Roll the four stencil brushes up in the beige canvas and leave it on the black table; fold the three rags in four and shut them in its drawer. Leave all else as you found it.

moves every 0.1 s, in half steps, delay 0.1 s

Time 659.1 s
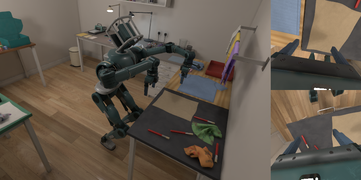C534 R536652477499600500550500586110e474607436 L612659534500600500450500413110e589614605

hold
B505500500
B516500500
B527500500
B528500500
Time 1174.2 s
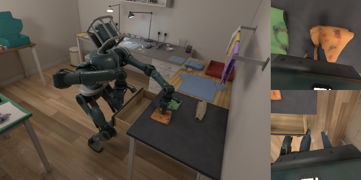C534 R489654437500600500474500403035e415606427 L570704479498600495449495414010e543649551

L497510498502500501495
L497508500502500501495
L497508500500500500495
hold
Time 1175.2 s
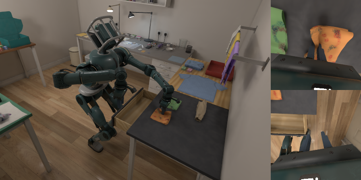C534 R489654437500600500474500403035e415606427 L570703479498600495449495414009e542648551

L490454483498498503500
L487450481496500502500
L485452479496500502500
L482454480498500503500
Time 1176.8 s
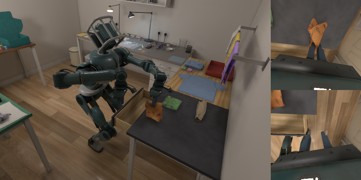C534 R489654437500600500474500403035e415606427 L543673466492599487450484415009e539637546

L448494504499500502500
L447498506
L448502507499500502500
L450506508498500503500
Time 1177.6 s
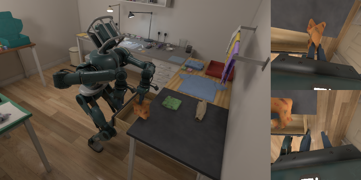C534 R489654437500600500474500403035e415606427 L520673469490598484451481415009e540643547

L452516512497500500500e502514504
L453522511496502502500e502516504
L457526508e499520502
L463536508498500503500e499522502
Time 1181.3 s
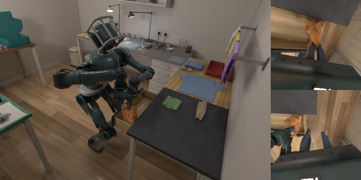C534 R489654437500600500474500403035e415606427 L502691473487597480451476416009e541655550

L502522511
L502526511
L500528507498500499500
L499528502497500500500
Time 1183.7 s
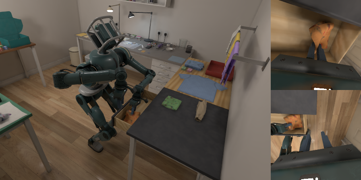C534 R489654437500600500474500403035e415606427 L512721492487597478451475416009e547671574

L514520522509500494500
L514522522509500494500
L515522521512500494500
L515522521512500494500
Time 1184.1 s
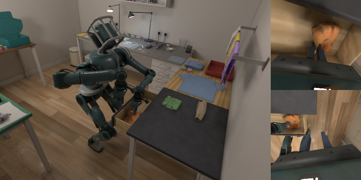C534 R489654437500600500474500403035e415606427 L516726497492599487450485415009e547671575

L513520519510500493500
L512518518510500493500
L509514514508500496500
L506510509507500497500
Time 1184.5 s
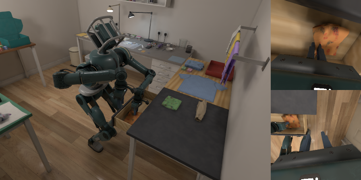C534 R489654437500600500474500403035e415606427 L518729501496600493450492414009e547671574

hold
hold
L500500500
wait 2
L502504501501502498500
L500510503501502498510
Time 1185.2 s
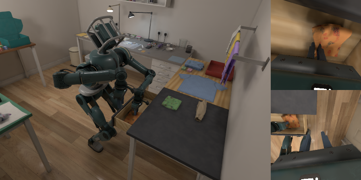C534 R489654437500600500474500403035e415606427 L518730501497600495450494414009e547671574

L500510503501500498507
L502506504501500498509
L504502505500500500500
L505500506500500500510
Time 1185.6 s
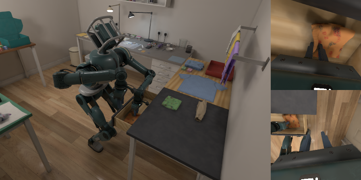C534 R489654437500600500474500403035e415606427 L519732502498600496449495414024e547672575

L505500506
L504500508500500500508
L506500509
L506498509500500500504
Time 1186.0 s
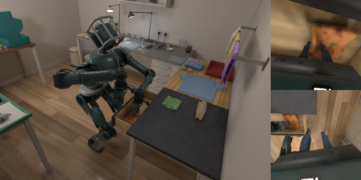C534 R489654437500600500474500403035e415606427 L519732504498600496449495414040e548671576

L504494505
L502490501
L500484500
L499474502e508482499
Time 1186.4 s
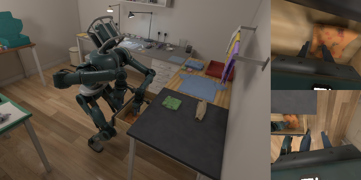C534 R489654437500600500474500403035e415606427 L520730505498600495449495414044e548671577

L500462503
L502456504
L500468503
hold
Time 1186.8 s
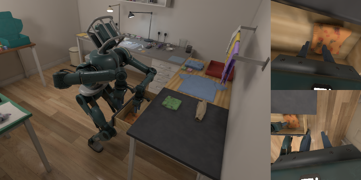C534 R489654437500600500474500403035e415606427 L520722505498600495449495414044e550666577

hold
hold
L502478504
L507452510
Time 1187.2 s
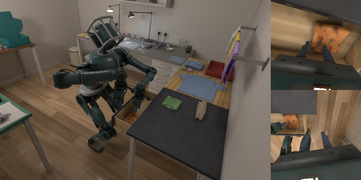C534 R489654437500600500474500403035e415606427 L521718506498600495449495414044e550666577

L514430518
L521420522
L532420531
L543426533
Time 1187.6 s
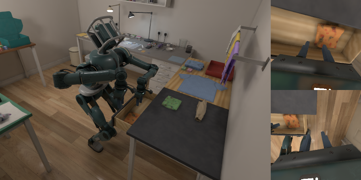C534 R489654437500600500474500403035e415606427 L526701511497600495449494414044e554658582

L559436530
L572448527e512462541
L580460523
L585468519
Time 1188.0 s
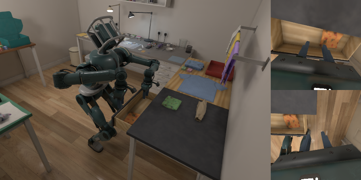C534 R489654437500600500474500403035e415606427 L540691517497600495449494414044e557650591

L589480517
L592490517
L593496518
L593498515
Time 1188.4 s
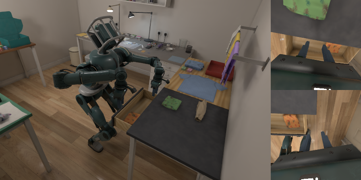C534 R489654437500600500474500403035e415606427 L563688521497600495449494414044e557648597

L595500512
L595500509
L594500506
L592504502
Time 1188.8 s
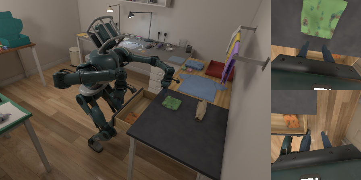C534 R489654437500600500474500403035e415606427 L581688523497600495449494414044e557646595

L583514501e501490468
L571522497e499490467
L553524494
L538522495
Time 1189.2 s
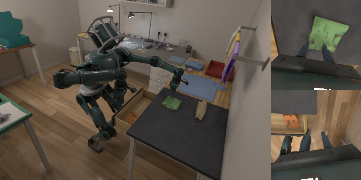C534 R489654437500600500474500403035e415606427 L597693523497600495449494414044e557645588

L520514497
hold
hold
hold
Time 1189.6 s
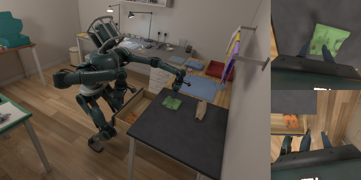C534 R489654437500600500474500403035e415606427 L599694523497600495449495414044e557645586

L499506502
L499512502
L500516500
L500518500500498500500
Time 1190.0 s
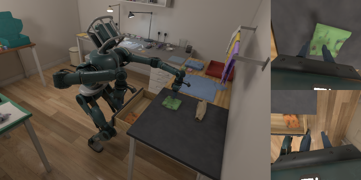C534 R489654437500600500474500403035e415606427 L599697523497600496449495414044e557646587

L500520500
L500522500
L500520500
L500518500
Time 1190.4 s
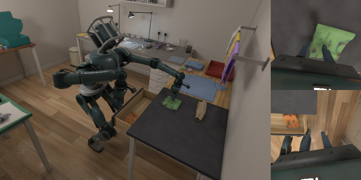C534 R489654437500600500474500403035e415606427 L599701523497600496450495414044e557648587

L500514500
L500510500
hold
hold
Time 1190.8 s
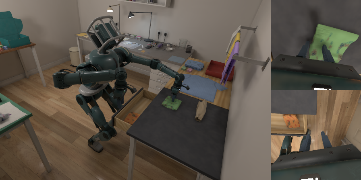C534 R489654437500600500474500403035e415606427 L599703523498600496450495414044e556650587

hold
L500502500
L500504500
L500508500
L500508500
L500508500
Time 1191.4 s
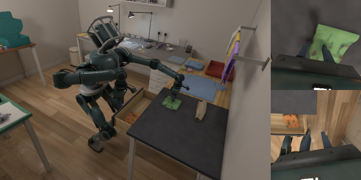C534 R489654437500600500474500403035e415606427 L599704523498600496450495414044e556650586

L501508498
L500510497
hold
L498510499500500500496
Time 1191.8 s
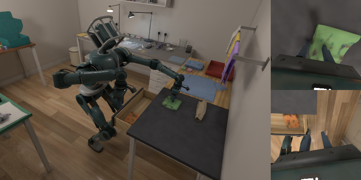C534 R489654437500600500474500403035e415605427 L599704523498600495450495414044e556650586

hold
L498508499500500500496
L498508499
L498510499502500501497
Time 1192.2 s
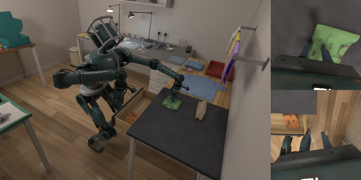C534 R489654437500600500474500403035e415606427 L599704523498600495450494414037e556650586

L498510496
L498510499502500501497
L497508498
L498510499501500498496
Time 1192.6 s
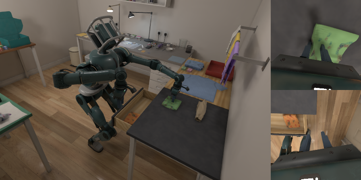C534 R489654437500600500474500403035e415606427 L598704522497600495450494414031e556650586

L498510496
L497510498502500501497
L498510496502500501500
L498510496502500501495
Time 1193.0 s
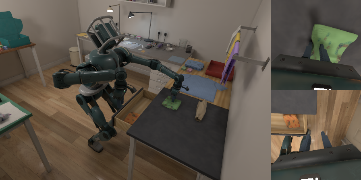C534 R489654437500600500474500403035e415606427 L598704521497600495450494414025e556651585

L498508496
L498508499501500498496
L497510498
L497510498500500500495
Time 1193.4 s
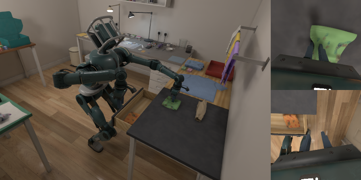C534 R489654437500600500474500403035e415606427 L598704521498600495450495414018e556651585

L496510495
L496510495502500501492
L495510494502500501492
L496510495
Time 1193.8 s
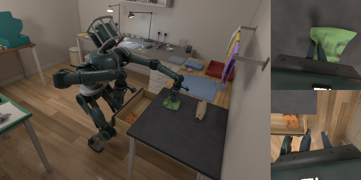C534 R489654437500600500474500403035e415606427 L597704520498600495450495414008e556650584

L497510498
hold
hold
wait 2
L497496498
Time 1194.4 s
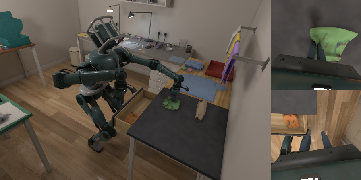C534 R489654437500600500474500403035e415606427 L597704519498600495450495414008e556650584

L495482494499500502500
L492466487498500503500
L490454483496500502495
L488448482496500502500
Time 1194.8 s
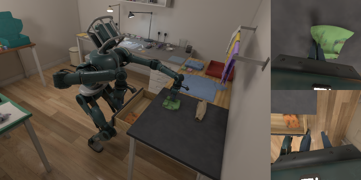C534 R489654437500600500474500403035e415606427 L595697517496600493450492414004e556648583

L487450481498502503500
L484452481498502503500
L481452482496500502500
L480454480496500502500
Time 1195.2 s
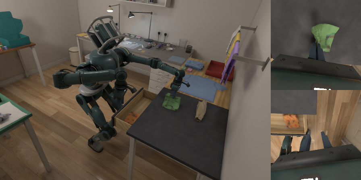C534 R489654437500600500474500403035e415606427 L592688513494599492450490414003e556644581

L478456479496500502500
L472460477496500502500
L466464478496500502500
L462470480
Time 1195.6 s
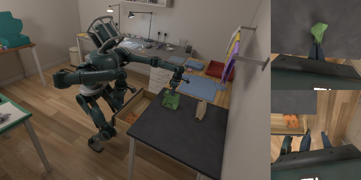C534 R489654437500600500474500403035e415606427 L587678508493599488450487415003e556641579

L457474484499500502500e500488503
L453478486
L451480489499500502500
L450484491498500503500
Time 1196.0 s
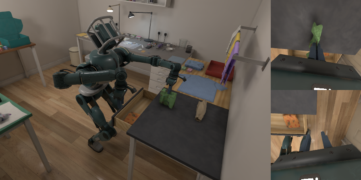C534 R489654437500600500474500403035e415606427 L576672504492599487450485415003e556639579

L449486495
L448488497497500500500
L446492496497500500500
L446496496
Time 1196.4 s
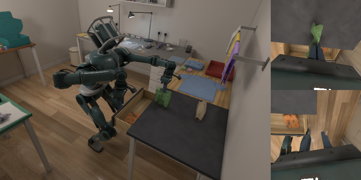C534 R489654437500600500474500403035e415606427 L564670503492599486450483415003e556640581

L446498496499500502500
L447500499498500503500
L447502499
L447506501
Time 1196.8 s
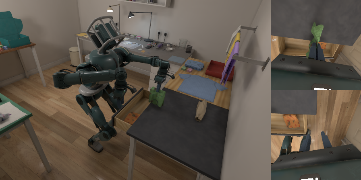C534 R489654437500600500474500403035e415606427 L553669503491598484450482415003e556642581

L446506503499500502500e500502503
L448508504
L448508504499500502500
L448512504
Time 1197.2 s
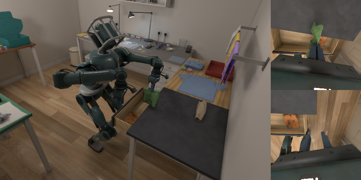C534 R489654437500600500474500403035e415605427 L541671503490598484451481415003e556643582

L448512504497500500500
L449516505496500502500
L452520505
L458530504498500503500
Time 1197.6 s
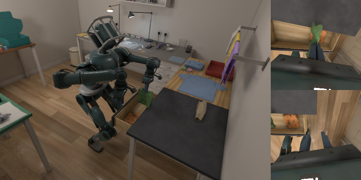C534 R489654437500600500474500403035e415605427 L530675504489598482451479415003e556646582

L463538503
L472544505498500503500
L476546502
L482544502497500500500
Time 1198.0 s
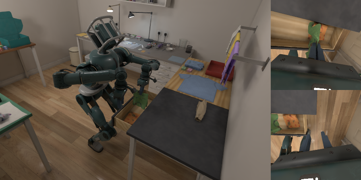C534 R489654437500600500474500403035e415605427 L524683505488597481451477416003e555652582

L486540502497500500500
L492532501
L494524501
hold
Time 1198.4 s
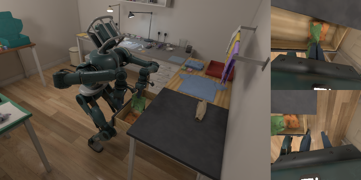C534 R489654437500600500474500403035e415605427 L521691505488597480451476416003e555656584

hold
L500500500
hold
hold
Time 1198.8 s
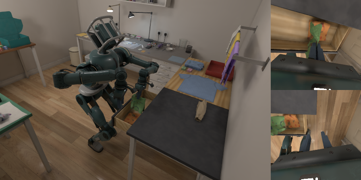C534 R489654437500600500474500403035e415605427 L521692505488597480451476416003e555657584

hold
hold
hold
hold
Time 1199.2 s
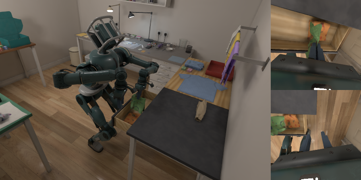C534 R489654437500600500474500403035e415605427 L520692505488597480451476416003e555657584

hold
hold
hold
hold
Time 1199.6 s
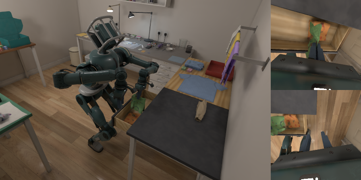C534 R489654437500600500474500403035e415605427 L521692505488597480451476416003e555657584

hold
hold
hold
hold
hold
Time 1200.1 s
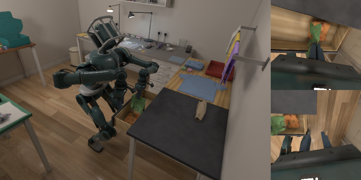C534 R489654437500600500474500403035e415605427 L520692505488597480451476416003e555657584

L501506498497500500500
L505514496496500502500
L508520496495500504500
L511524495493500503500
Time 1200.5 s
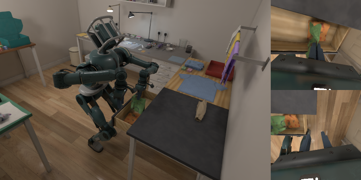C534 R489654437500600500474500403035e415605427 L522695505486596477451473417003e554659585

L508526499493500503500
L504526501493500503500
L505524506495500504500
L508522513495500504500
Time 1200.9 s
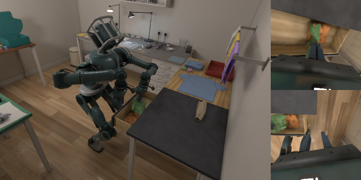C534 R489654437500600500474500403035e415605427 L523700505484595473452469418003e554663590

L508520516495500504500
L510518517496500502500
L511518515
L511518515e501500526
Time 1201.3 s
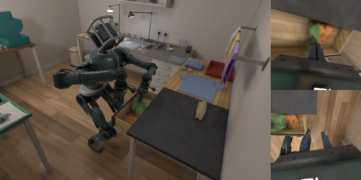C534 R489654437500600500474500403035e415605427 L525705509483594470452466419003e553665596

L512520518
L510518520
L510518520
L510518517
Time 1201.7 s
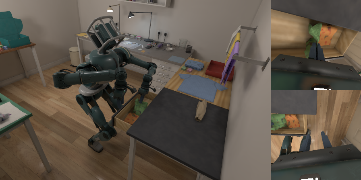C534 R489654437500600500474500403035e415606427 L528709513483594471452466419003e553666602

L512518518
L512518518
L512520518
L510520517503500500500
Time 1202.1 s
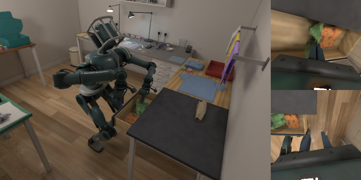C534 R489654437500600500474500403035e415606427 L530713517483594471452466419003e552667607

L512520518504500498500
L512520518505500496500
L512520518
L510520520504500498500
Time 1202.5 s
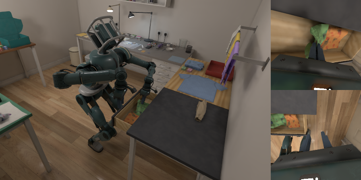C534 R489654437500600500474500403035e415606427 L533718522485595474452470418003e551667610

L510520520505500496500
L510520517505500496500
L512522518508500496500
L512522518509500494500
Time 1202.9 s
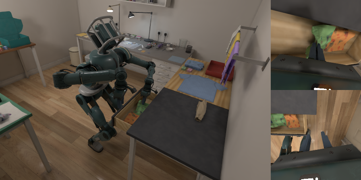C534 R489654437500600500474500403035e415606427 L535722525487597478451475417003e550668612

L512522518509500494500
L512522518509500494500
L510522520512500494500
L512520518512500494500
